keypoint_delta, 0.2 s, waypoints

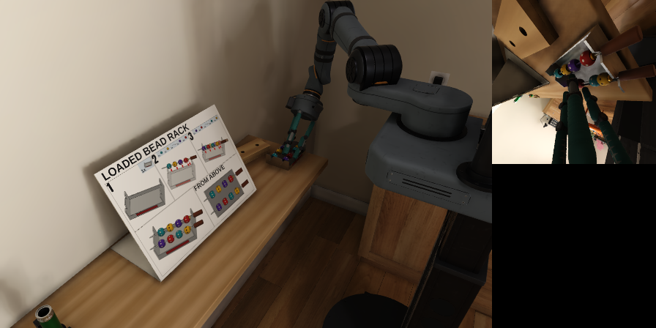R 137 679 1044, -39 72 -58, 41 70 59, 35. Base. Camera 724, -1 57 82, 100 2 0

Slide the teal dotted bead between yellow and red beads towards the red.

R502498504500500499500500499
